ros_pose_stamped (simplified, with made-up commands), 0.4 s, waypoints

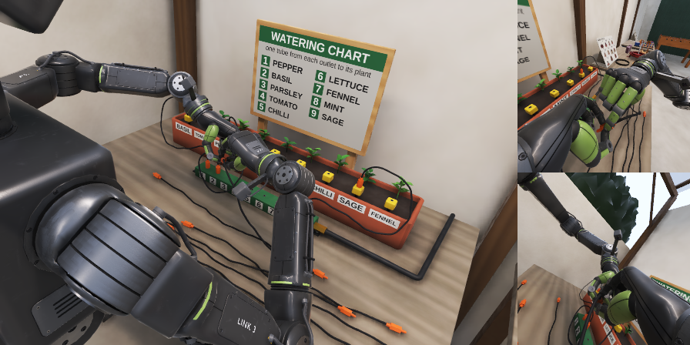R 453 -20 224, 21 69 -69, 18 67 72, 1, tips 18 35 124, 20 57 126, 6 45 63, -10 43 56, -22 42 51. L 457 -15 203, -49 -44 -75, -68 74 1, 2, tips 18 -33 107, 20 -56 108, 6 -44 63, -10 -43 56, -22 -42 51. Base. Camera -97 -470 664, 70 45 -56, 58 -81 8
right_pose: {position: {x: 0.4526, y: -0.0201, z: 0.2235}, orientation: {x: 0.126, y: 0.910, z: 0.389, w: 0.064}}
right_gripper: {position: 0.0012}
right_thumb: {thumb_x: 0.0177, thumb_y: 0.0346, thumb_z: 0.1242}
right_index: {index_x: 0.0201, index_y: 0.0567, index_z: 0.1256}
right_middle: {middle_x: 0.0063, middle_y: 0.0448, middle_z: 0.0632}
right_ring: {ring_x: -0.0100, ring_y: 0.0425, ring_z: 0.0561}
right_little: {little_x: -0.0219, little_y: 0.0415, little_z: 0.0506}
left_pose: {position: {x: 0.4566, y: -0.0150, z: 0.2033}, orientation: {x: 0.340, y: -0.871, z: 0.124, w: 0.332}}
left_gripper: {position: 0.0021}
left_thumb: {thumb_x: 0.0176, thumb_y: -0.0333, thumb_z: 0.1069}
left_index: {index_x: 0.0197, index_y: -0.0562, index_z: 0.1075}
left_middle: {middle_x: 0.0065, middle_y: -0.0445, middle_z: 0.0630}
left_ring: {ring_x: -0.0099, ring_y: -0.0430, ring_z: 0.0561}
left_little: {little_x: -0.0219, little_y: -0.0420, little_z: 0.0510}
base: {forward: 0.0000, left: 0.0000, turn_left: 0.000}

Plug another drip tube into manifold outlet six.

right_pose: {position: {x: 0.4514, y: -0.0192, z: 0.2224}, orientation: {x: 0.125, y: 0.911, z: 0.388, w: 0.062}}
right_gripper: {position: 0.0000}
right_thumb: {thumb_x: 0.0174, thumb_y: 0.0335, thumb_z: 0.1241}
right_index: {index_x: 0.0204, index_y: 0.0573, index_z: 0.1256}
right_middle: {middle_x: 0.0063, middle_y: 0.0443, middle_z: 0.0634}
right_ring: {ring_x: -0.0102, ring_y: 0.0423, ring_z: 0.0560}
right_little: {little_x: -0.0211, little_y: 0.0402, little_z: 0.0515}
left_pose: {position: {x: 0.4586, y: -0.0143, z: 0.2044}, orientation: {x: 0.341, y: -0.871, z: 0.124, w: 0.332}}
left_gripper: {position: 0.0004}
left_thumb: {thumb_x: 0.0185, thumb_y: -0.0422, thumb_z: 0.1011}
left_index: {index_x: 0.0203, index_y: -0.0499, index_z: 0.1037}
left_middle: {middle_x: 0.0065, middle_y: -0.0435, middle_z: 0.0642}
left_ring: {ring_x: -0.0101, ring_y: -0.0428, ring_z: 0.0559}
left_little: {little_x: -0.0213, little_y: -0.0411, little_z: 0.0516}
base: {forward: 0.0001, left: 0.0000, turn_left: 0.000}
